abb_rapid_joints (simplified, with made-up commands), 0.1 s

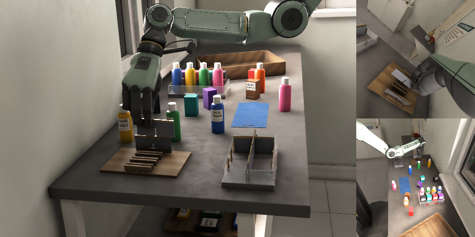R joints -17 34 66 32 -78 -69, 676 302 112, 13 -1 -99, 11 99 1, 0, tips 20 47 149, 31 65 150, 8 64 150, -13 48 75. Torso joints 775. Base. Camera 393 1310 482, 18 -92 -34, -98 -17 -6
MoveAbsJ [-17.4,33.6,65.8,31.8,-78.1,-69.3], v10, fine, tool0;
g_MoveTo 0.0;
Set_thumb [19.5,46.7,148.6];
Set_index [30.9,64.7,149.9];
Set_middle [8.1,64.2,149.9];
Set_ring [-13.3,48.5,75.2];
Set_torso [775.3];
Set_base [0.0,0.0,0.0];

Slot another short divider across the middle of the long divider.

MoveAbsJ [-19.0,27.8,77.6,31.4,-82.5,-65.1], v500, fine, tool0;
Set_thumb [20.4,55.8,145.6];
Set_index [29.9,59.7,148.3];
Set_middle [8.0,58.9,148.0];
Set_ring [-13.3,48.5,72.2];
